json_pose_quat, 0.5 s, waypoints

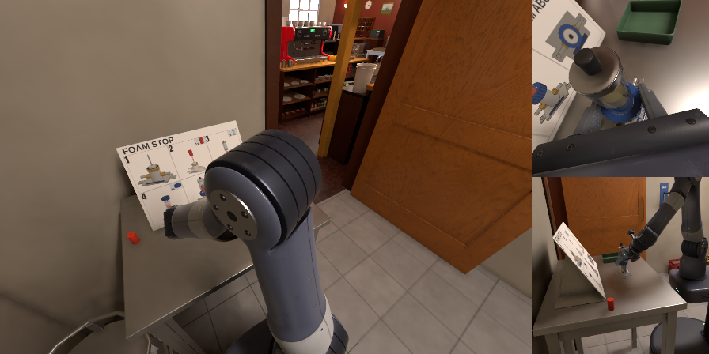R 467 47 63, 46 -58 -67, -78 -63 0, 54. Camera 17 118 580, 70 -33 -63, -43 -91 0
{"arm": {"position": [0.467, 0.047, 0.063], "rotation": [0.178, 0.823, -0.394, 0.367], "gripper": 0.054}}

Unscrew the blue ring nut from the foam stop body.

{"arm": {"position": [0.468, 0.049, 0.064], "rotation": [-0.017, 0.913, 0.041, 0.405], "gripper": 0.045}}
